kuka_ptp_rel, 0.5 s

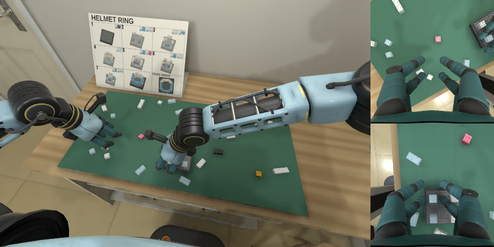R joints 100 7 -116 107 86 -42 103, 343 117 848, 2 38 -93, 100 -3 1, 27, tips 19 -22 131, 19 21 131, -19 22 131, -19 -22 131. L joints -42 71 38 141 -105 75 -84, 367 296 909, 32 -20 -93, -53 -85 0, 27, tips 19 22 131, 19 -21 131, -19 -21 131, -19 21 131. Torso joints 662. Base. Head 10 53. Camera 125 15 1353, 59 10 -80, 17 -98 0

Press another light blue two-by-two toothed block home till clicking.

R: PTP_REL {A1 1.41, A2 0.62, A3 1.61, A4 1.76, A5 1.31, A6 -1.42, A7 0.09}
R: GRIP(27.2)
L: GRIP(27.3)
